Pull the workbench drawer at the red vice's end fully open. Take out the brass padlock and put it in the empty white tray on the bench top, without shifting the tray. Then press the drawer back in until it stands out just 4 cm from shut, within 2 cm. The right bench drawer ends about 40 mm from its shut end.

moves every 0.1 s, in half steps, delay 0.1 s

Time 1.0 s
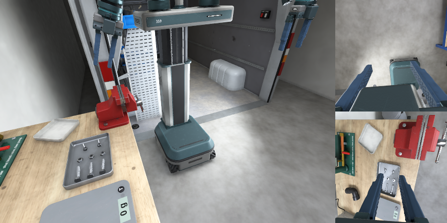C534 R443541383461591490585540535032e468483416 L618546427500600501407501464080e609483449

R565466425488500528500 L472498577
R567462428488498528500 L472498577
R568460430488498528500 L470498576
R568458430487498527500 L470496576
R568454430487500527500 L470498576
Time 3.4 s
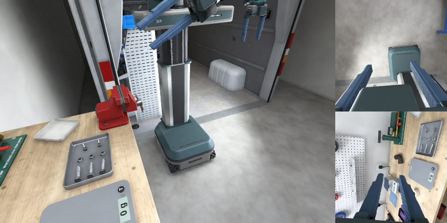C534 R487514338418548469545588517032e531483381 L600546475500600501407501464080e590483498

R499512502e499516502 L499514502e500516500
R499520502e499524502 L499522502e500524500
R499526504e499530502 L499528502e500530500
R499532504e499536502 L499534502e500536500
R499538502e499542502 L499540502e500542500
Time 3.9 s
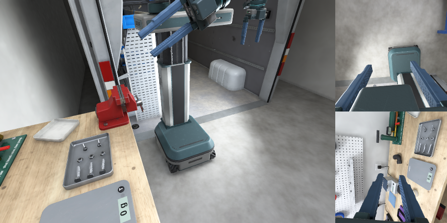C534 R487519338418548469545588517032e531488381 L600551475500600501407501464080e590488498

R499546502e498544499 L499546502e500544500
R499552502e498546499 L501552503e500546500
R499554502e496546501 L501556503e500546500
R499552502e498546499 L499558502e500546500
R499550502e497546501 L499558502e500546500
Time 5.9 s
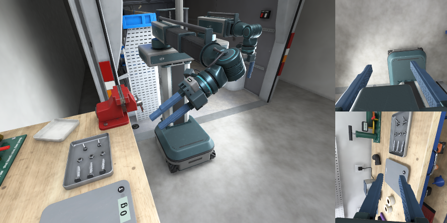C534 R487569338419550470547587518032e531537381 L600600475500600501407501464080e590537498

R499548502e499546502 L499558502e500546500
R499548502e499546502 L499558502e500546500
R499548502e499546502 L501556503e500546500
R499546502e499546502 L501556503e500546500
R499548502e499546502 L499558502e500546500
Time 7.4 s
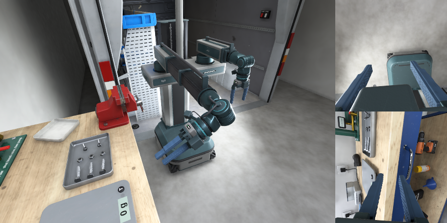C534 R487606338419550469546587518032e531575381 L600637475500600501407501464080e590575498

R501528503e503536503 L499534502e500536500
R499520502e501524503 L499522502e500524500
R499512502e499516502 L499512502e500516500
Re499508502 L499504502e500508500
Le500502500
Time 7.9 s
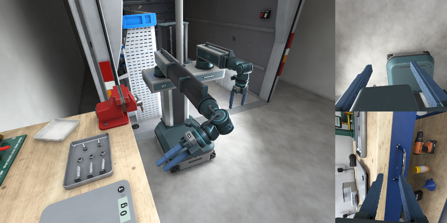C534 R487614338418548469545588517032e531583381 L600646475500600501407501464080e590583498

R499496502
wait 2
R499502502 L499502502
R499514502e499518502 L499516502e500518500
R499530502e499534502 L499534502e500534500
R499546502e497544501 L500548500e500544500
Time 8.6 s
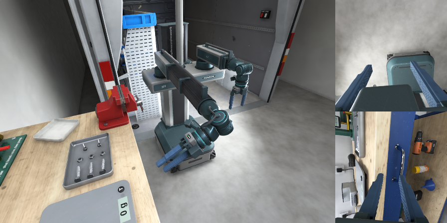C534 R487615338418548469545587517032e531585381 L600647475500600501407501464080e590585498

R499552502e497548501 L500554500e500548500
R499550502e498546499 L499554502e500546500
R499542502e500546500 L499548502e500546500
R499528502e502538501 L499534502e500538500
hold
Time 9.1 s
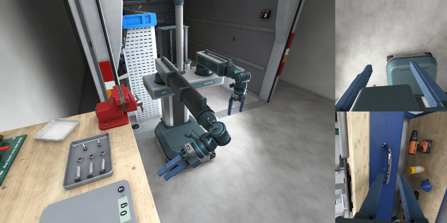C534 R487628338418549469546587517032e531597381 L600660475500600501407501464080e590597498

hold
hold
hold
R460508480502500494500
R422518461504500489500
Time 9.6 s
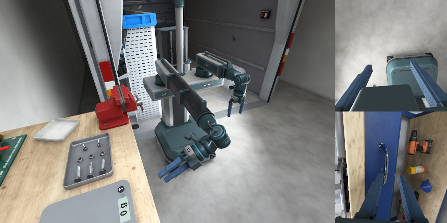C534 R487630338418548469545588517032e531599381 L600662475500600501407501464080e590599498

R413526458505500485500 L500498500
R436528470505500485500
R457524483505500485500
R472518490504500489500
R484508497
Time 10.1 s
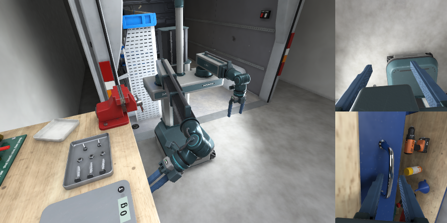C534 R470636330424559472555581521032e513599372 L600662475500600501407501464080e590599498

R494502498501500498500
hold
R499496502500500500468
hold
hold
hold
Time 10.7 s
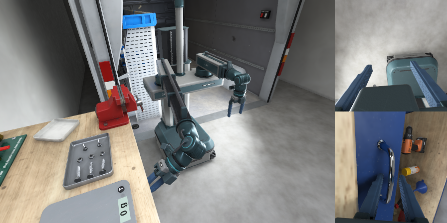C534 R468638329426561473558579522032e510599371 L600662475500600501407501464080e590599498

hold
hold
R503498503
R516498508
R537498515
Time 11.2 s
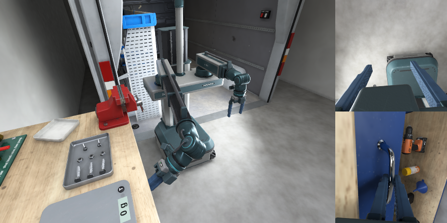C534 R468638329426561472558579521011e510599371 L600662475500600501407501464080e590599498

R565498526
R593498538
R617498546
R623498548
R614498545 L499498502
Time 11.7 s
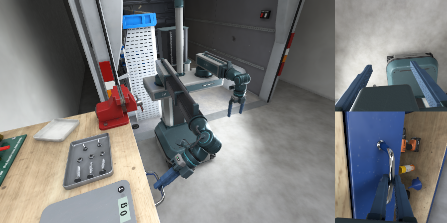C534 R485638335426561473558579520011e523599376 L600662475500600501407501464080e590599498

R612498542
R612498542
R616498544
R616498544
R616498544
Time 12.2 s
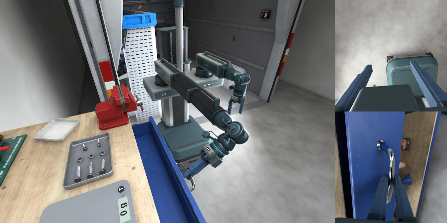C534 R511638345426561473558579520011e545599385 L600662475500600501407501464080e590599498

R616498544
R617498542
R615498541
R615498541
R615498541
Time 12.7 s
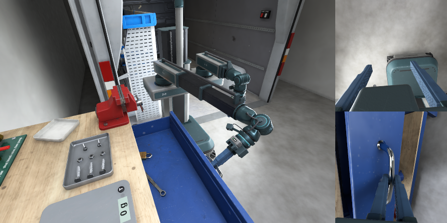C534 R537638355426561473558579520011e568599393 L600662475500600501407501464080e590599498

R613498540
R602498535
R587498529
R567498521
R554498516
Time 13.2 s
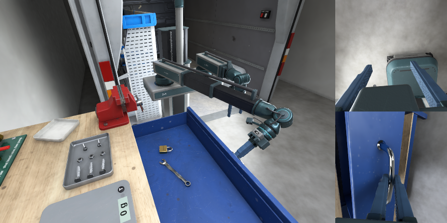C534 R560638364426561473558579520011e589599401 L600662475500600501407501464080e590599498

R541498510
R532498506
R522498503
hold
hold
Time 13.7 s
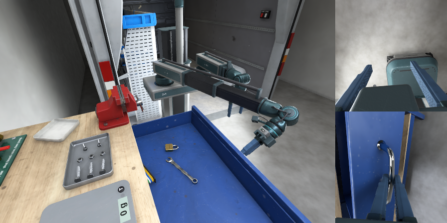C534 R565638366426562473558579520011e596599403 L600662475500600501407501464080e590599498

R515498501502496501521
hold
hold
hold
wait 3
R497498501
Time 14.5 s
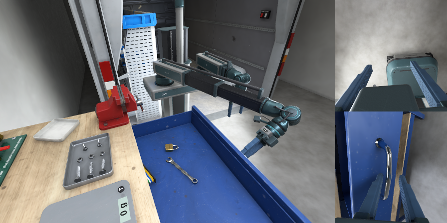C534 R567638366426562472558579522032e598599403 L600662475500600501407501464080e590599498

R501490503501498504500
R510480508502494511500
R517468512504488520500
R516456514506482527500
R510448514506480532500
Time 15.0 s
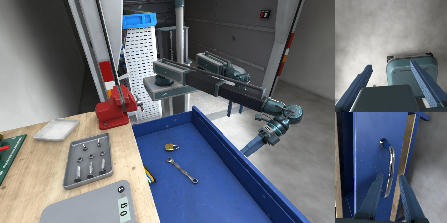C534 R569635367423557470551582526032e601599405 L600662475500600501407501464080e590599498

R502446513508482532500
R492444512508484532500
R482444511510484533500
R470444509512486534500
R460446506514488534500
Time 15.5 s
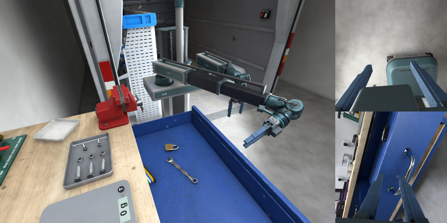C534 R569622370415536461521590538032e604599413 L600662475500600501407501464080e590599498

R450448504516492535500
R442450504518496534500
R433452505519500532500
R427456505521502530500
R422462505524504529528
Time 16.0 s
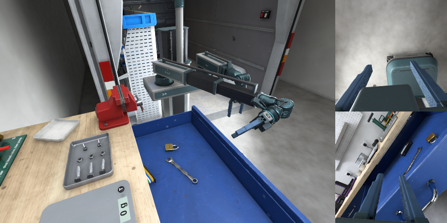C534 R556610371410517460492584553032e595599415 L600662475500600501407501464080e590599498

R418466504526506528500
R416470505528506524500
R411476506530508523500
R409482507532508519500
R406490508533506515500
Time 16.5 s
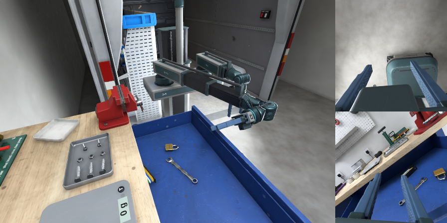C534 R535602372406505467478565572048e579599414 L600662475500600501407501464080e590599498

R408502511535504510500
R410514516537506504500
R416528518537506496500
R425542521535504489500
R437554523532502481500
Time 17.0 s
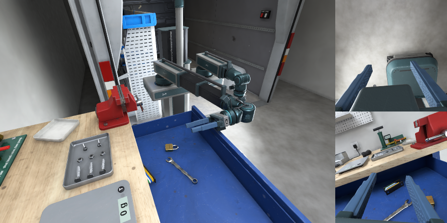C534 R512605375404509474479537590060e559599414 L600662475500600501407501464080e590599498

R449560525529504476500
R459564526526504473500
R467566529524504472500
R472568533523504470500
R476568532524506468500
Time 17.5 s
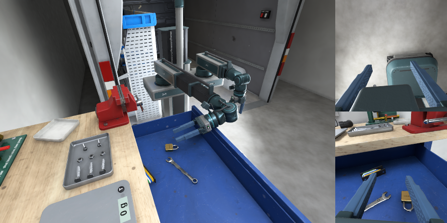C534 R499620382408534482486516598060e545599416 L600662475500600501407501464080e590599498

R481566532522506467500
R483562532519506468500
R487546527515504475500
R493522515509502486500
hold
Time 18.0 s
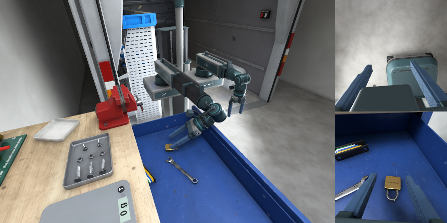C534 R494636389420559494493501600060e534599417 L600662475500600501407501464080e590599498

hold
R499498502
R492508504499502496500
R484524505499502485500
R479532506501502479500
